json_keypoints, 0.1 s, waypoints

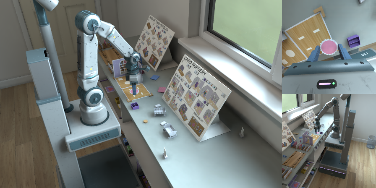R 335 79 783, -1 0 -100, -33 -95 0, 58. Base. Camera -110 -1229 1710, 29 77 -57, 92 -38 -5
{"arm": {"points": [336.1, 79.2, 902.9, 348.2, 115.7, 782.7, 322.7, 42.0, 783.1]}, "base": [0.0, 0.0, 0.000]}

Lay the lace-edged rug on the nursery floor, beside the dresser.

{"arm": {"points": [344.2, 158.6, 894.1, 355.5, 194.1, 774.2, 331.4, 124.5, 773.9]}, "base": [0.0, 0.1, 0.000]}
